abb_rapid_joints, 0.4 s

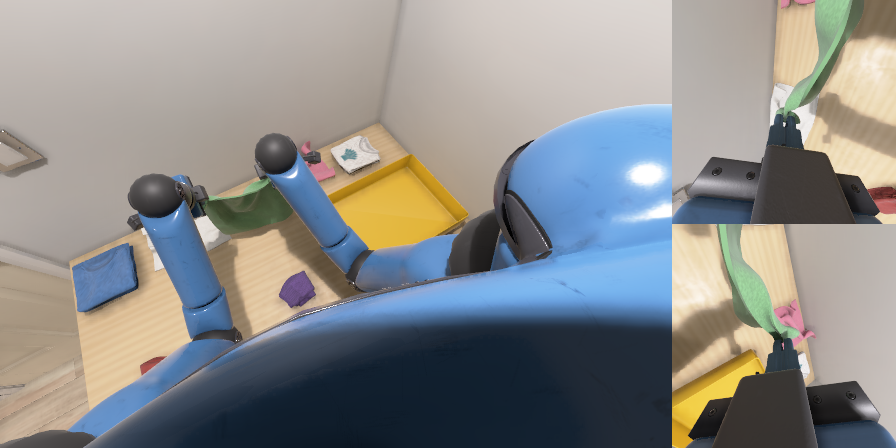R joints -23 17 121 -12 -108 -74, 547 -69 294, 53 0 -85, 85 -1 53, 3. L joints -12 14 126 -7 -108 -82, 548 143 295, 53 0 -85, -85 1 -53, 4. Torso joints 726. Base. Camera 87 -27 851, 40 -19 -89, -43 -90 0
T_ROB_R: MoveAbsJ [-22.8,16.6,121.4,-12.4,-107.8,-73.8], vmax, fine, tool0;
T_ROB_R: g_MoveTo 2.5;
T_ROB_L: MoveAbsJ [-11.8,14.0,125.6,-6.7,-108.2,-82.4], vmax, fine, tool0;
T_ROB_L: g_MoveTo 4.3;
Set_torso [725.9];
Set_base [0.0,0.0,0.0];

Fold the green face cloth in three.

T_ROB_R: MoveAbsJ [-22.5,16.9,121.4,-12.3,-108.1,-74.1], vmax, fine, tool0;
T_ROB_R: g_MoveTo 4.6;
T_ROB_L: MoveAbsJ [-11.6,14.3,125.7,-6.6,-108.6,-82.6], vmax, fine, tool0;
T_ROB_L: g_MoveTo 5.6;
